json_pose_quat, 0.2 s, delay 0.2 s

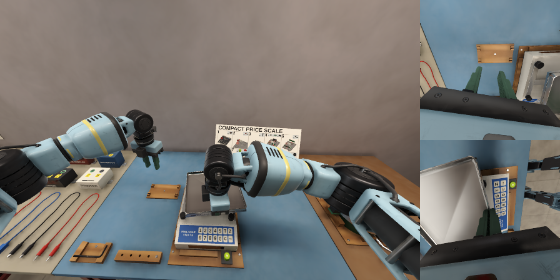R 377 -11 160, 2 0 -100, -99 -13 -2, 3. L 559 264 177, -1 0 -100, -26 -97 0, 36. Base. Camera 117 3 602, 84 3 -55, 3 -100 0
{"right": {"position": [0.377, -0.011, 0.160], "rotation": [0.004, -0.751, 0.660, -0.008], "gripper": 0.003}, "left": {"position": [0.559, 0.264, 0.177], "rotation": [0.000, 0.992, -0.130, -0.005], "gripper": 0.036}, "base": [0.000, 0.000, 0.000]}

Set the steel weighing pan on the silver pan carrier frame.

{"right": {"position": [0.378, 0.024, 0.137], "rotation": [0.011, -0.707, 0.707, -0.009], "gripper": 0.000}}
